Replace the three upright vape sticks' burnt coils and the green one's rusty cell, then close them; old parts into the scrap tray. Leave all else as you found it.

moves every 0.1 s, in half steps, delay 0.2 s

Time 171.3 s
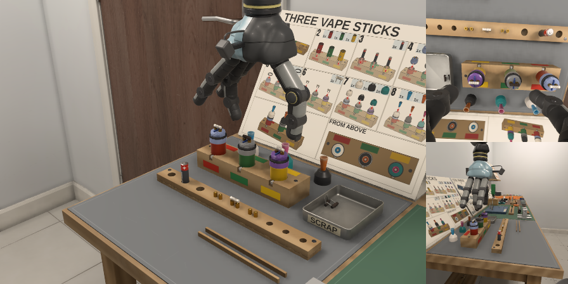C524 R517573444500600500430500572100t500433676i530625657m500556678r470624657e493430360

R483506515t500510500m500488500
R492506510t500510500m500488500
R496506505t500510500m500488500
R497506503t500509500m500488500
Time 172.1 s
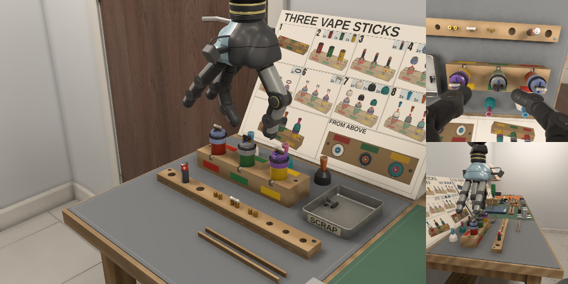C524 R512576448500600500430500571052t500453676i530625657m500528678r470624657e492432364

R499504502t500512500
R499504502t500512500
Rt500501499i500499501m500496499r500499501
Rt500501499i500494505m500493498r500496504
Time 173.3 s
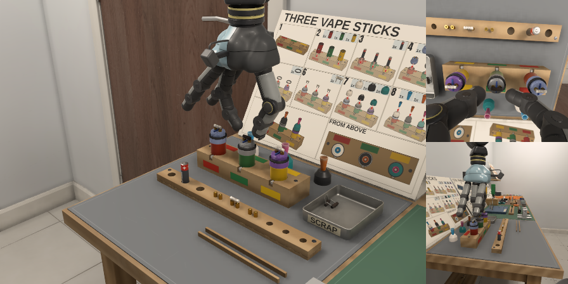C524 R512579449500600500430500572028t500472676i530624657m500523678r470619662e493433365

R501508498t500505500m500495500
Rt500505500
Rt500505500m500495500r500503497
Rt500505500m500495500
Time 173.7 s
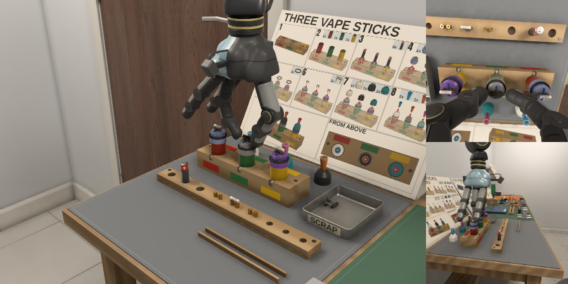C524 R512582449500600500430500571022t500476676i530625657m500521678r470623658e494434366

Rt500505500m500496500
Rt500502499i500500501m500497499r500501499
Rt500504498i500495504m500493497r500499500
Rt500504498i500493506m500491496r500495504
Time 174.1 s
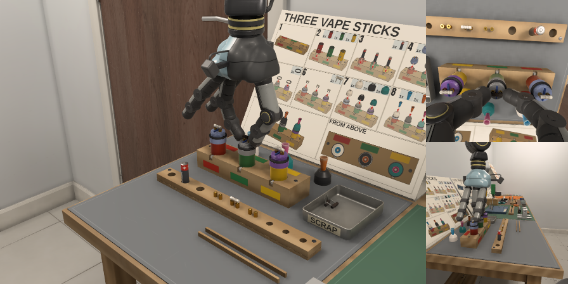C524 R512582449500600500430500571015t500480676i530625657m500518679r470622660e494434366

Rt500506498i500489509m500490497r500492506
Ri500493505m500491497r500494505
Ri500495503r500496503
R500490500i500498501r500498501
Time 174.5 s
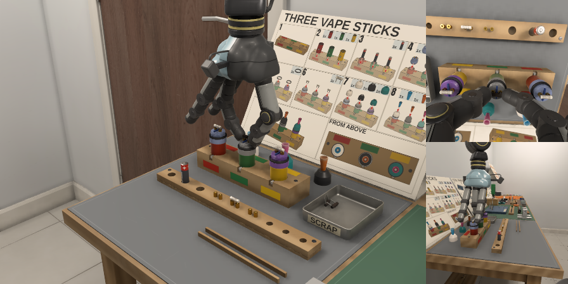C524 R512582449500600500430500571014t500480676i530613667m500517678r470612668e494434366

R501478498
R510464491502490501500
R525460480502474501500i500504497r500496502
R549476461502454501500r500495503
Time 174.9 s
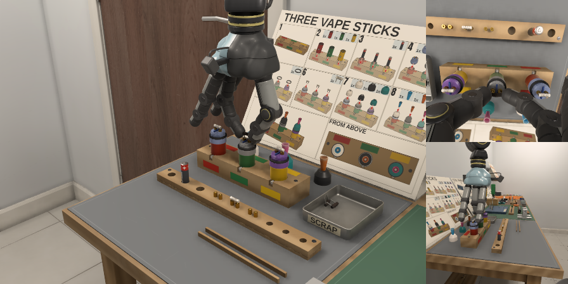C524 R512579449500600500429500571014t500480676i530604673m500517678r470608670e493432363

R565498448501436503500r500494503
R574508443502428505500r500495503
R575510443502428505500
R574508443500428504500r500496502
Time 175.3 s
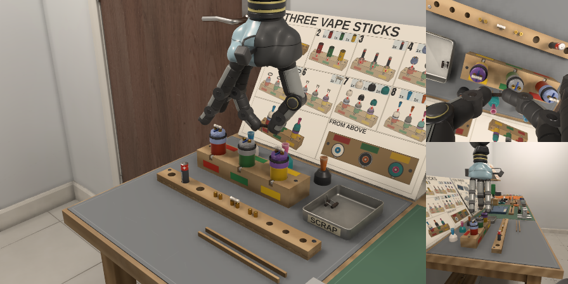C524 R523575440498600501408498538014t500480676i530602674m500517678r470603673e503434350

R574510443499428504500
R574512443499428504500e559544437
R574518443499428502500e556548438
R568530447499432502500i500506496r500498500e551550451
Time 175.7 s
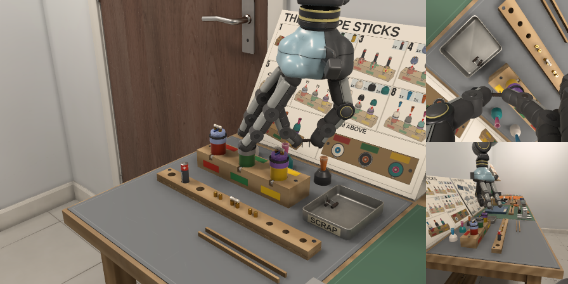C524 R539577427494600499401494484014t500480676i530602674m500517678r470598675e516443336

R553554458499446502500
R534568472497464501500r500497501
R515562489498484499500
R503542499
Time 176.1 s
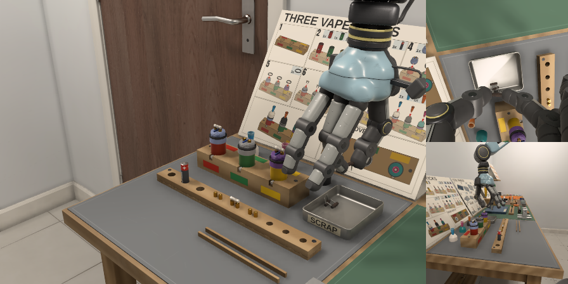C524 R552586416493600496419492442014t500480676i530603674m500517678r470596676e526454329

R498518499501500498500
hold
R500498500500500500500
hold
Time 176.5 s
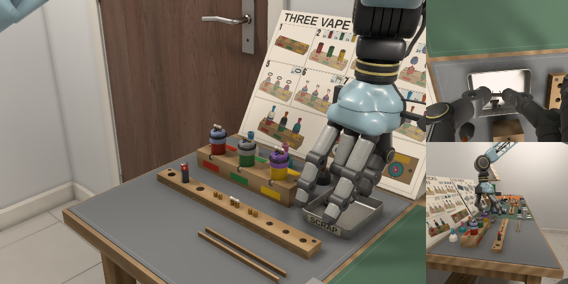C524 R554593415493600495422492438014t500480676i530603673m500517678r470594676e528457330

hold
R500516500
R500530500
R500534500
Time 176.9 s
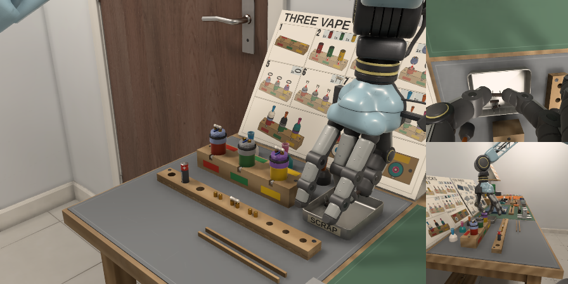C524 R554593416493600495422492438014t500480676i530603673m500517678r470594676e528458330

R498526499
R498514499
hold
hold
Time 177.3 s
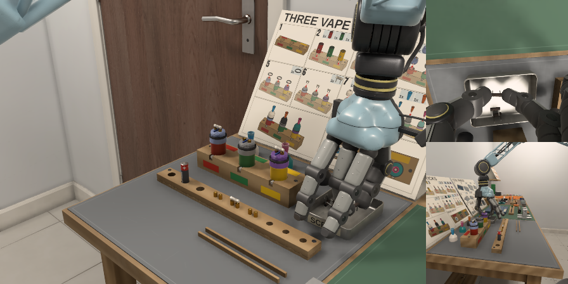C524 R553600416493600495422491438014t500480676i530603673m500517678r470594676e530461332

hold
Rt500503499i500503498m500495498
R500500500t500499500i500501500m500499500
Rm500501500
Rt500499500
Rt500499500m500501500
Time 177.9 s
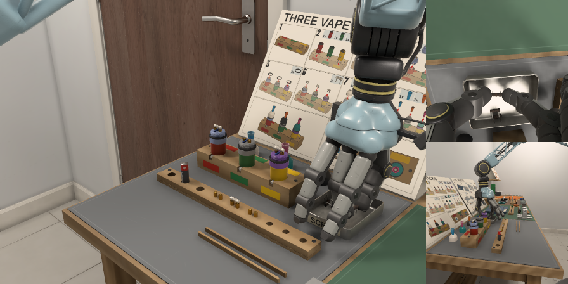C524 R553600416493600495422492438015t500479676i530603674m500518678r470594676e530461332

R500498500t500499500m500502500r500502499
R500484500t500496500i500501499m500504500r500504498
R499466502500504500500t500499500m500502500
R493444506500522500500t500497500i500511493m500503500r500514493
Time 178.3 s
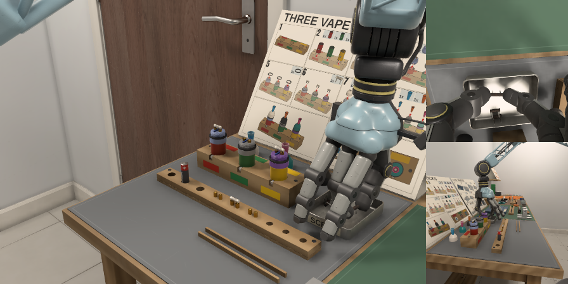C524 R553600416493600495422491438018t500478676i530603673m500519678r470595676e529460331

R484432513500546500500t500499500i500516489m500501500r500520488
R474444518500568500500t500498500i500513491m500503500r500519488
R470464523500584500500t500499500i500507494m500501500r500515489
R469478525500588500500t500497500i500506495m500503500r500509493e459458527
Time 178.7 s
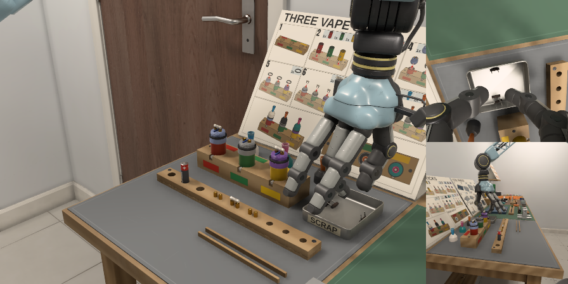C524 R551587418493600497409492459024t500475676i530615665m500522678r470611667e523450332

R469484525501586498500t500498500i500506495r500505495e461462530
R468488522501586498500t500497500i500505496r500503497
R467490524500586500500m500502500
R469490525498586499500i500501499
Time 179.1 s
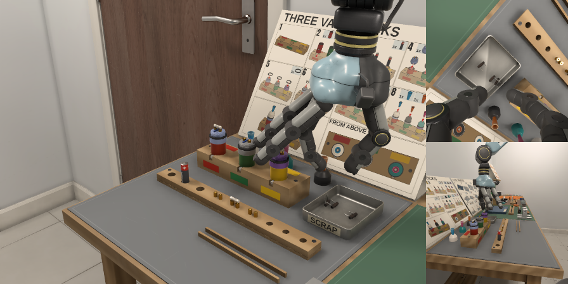C524 R544583423494600502403494524029t500473676i530623658m500525678r470623659e513441339

R469490525498586499500t500499500
R467488524498586499500
R467488524498586499500t500498500m500502500
R467490524498586499500t500501500i500502498m500499500
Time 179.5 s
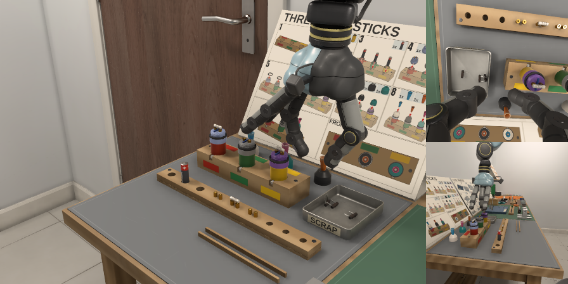C524 R537581429497600504439495579032t500471676i530623658m500526678r470624657e502433350

R469490525500586500500t500497500m500502500
R469488525500584500500t500498500
R469488525497584501500
R467490526497586501500t500498500m500502500
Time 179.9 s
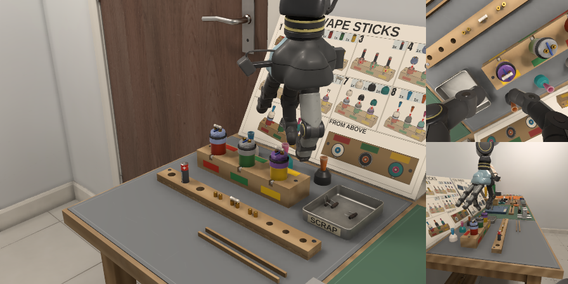C524 R531579434500600504501496600034t500470676i530623659m500527678r470624657e490428360

R469490525497586501500t500499500m500501500
R469488525497586501500t500498500m500502500
R469490525499586502500t500501500m500500499
R468490526499586502500t500497500m500503500
